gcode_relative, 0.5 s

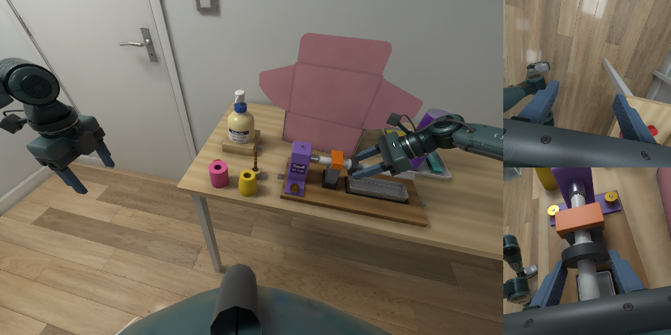R 536 -324 100, 21 69 -70, 96 -28 1, 57. L 461 329 179, 0 0 -100, 96 -28 -1, 74. Base. Head -3 44. Camera 111 -4 527, 71 -3 -70, -5 -100 0

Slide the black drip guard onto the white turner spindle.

T1 G91 G1 X0.7 Y0.9 Z-0.4 A0.0 B0.5 C0.0 S70.9
